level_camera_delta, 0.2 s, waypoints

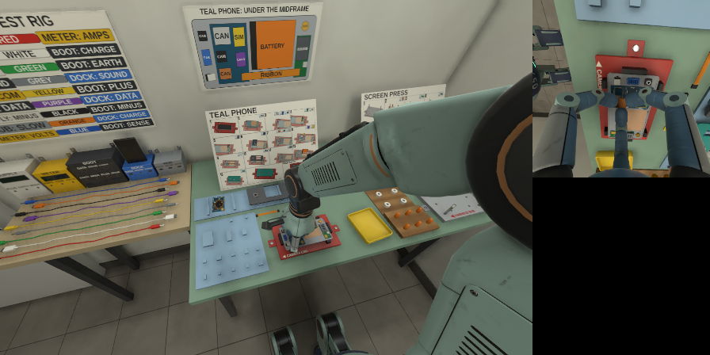R 88 555 286, 1 100 0, 21 0 98, 13, tips 0 -14 133, 13 7 132, -12 7 132. Base. Head -14 46. Camera 1396, 0 72 70, 100 0 0

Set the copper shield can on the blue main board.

R497514496499500501487t500507495i492497495m507495495
